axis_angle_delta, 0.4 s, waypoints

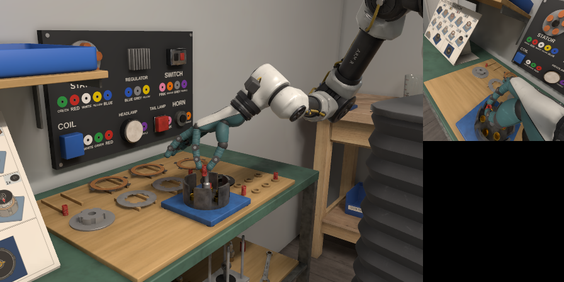R 374 -367 126, 32 16 -94, 63 -77 9, 49, tips 19 34 124, 22 57 126, 4 139 114, -16 134 108, -35 118 91. Base. Camera 834 285 405, -57 -78 -27, -81 59 1

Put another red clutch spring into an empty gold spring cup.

position: 0.1 0.0 -4.5; rotation: -0.37 -0.92 0.14 0.3; gripper: 3.4; thumb: 0.0 0.6 -0.2; index: -0.1 -0.5 -0.2; middle: 0.0 -0.1 0.1; ring: 0.0 0.0 0.0; little: 0.0 0.0 0.0
base: 0.0 0.0 0.0
